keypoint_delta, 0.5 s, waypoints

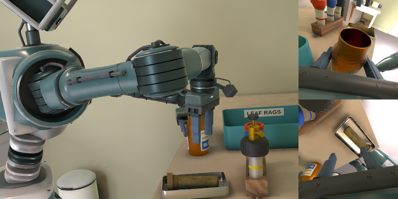R 110 307 900, -8 100 3, -56 -2 -83, 63. L 124 380 1155, 7 35 -93, -100 -1 -8, 72. Base. Camera 1280, -2 21 98, 99 11 0

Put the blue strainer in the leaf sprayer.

R566481509531500475488500518 L500500500509500500490500499 B500500500
